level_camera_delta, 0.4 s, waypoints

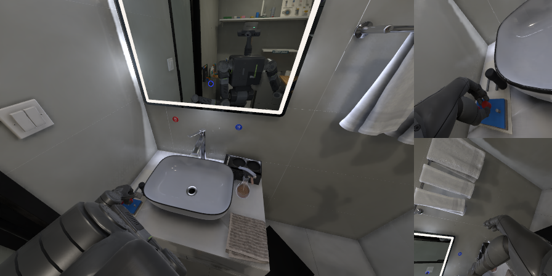R 520 313 20, -50 -9 86, 78 39 50, 96, tips 15 -12 123, 21 106 124, 4 106 125, -13 107 122, -28 104 102. L -395 663 373, -7 99 8, 30 9 -95, 10, tips 16 -35 124, 25 -59 125, 6 -60 125, -10 -42 56, -22 -42 51. Base. Head 35 36. Camera 1440, -1 60 80, 100 1 0

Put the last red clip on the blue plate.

R500500501 L512509494501502502490t502481493i497509497m501508496r500500500l501501501 B500500500 E499500
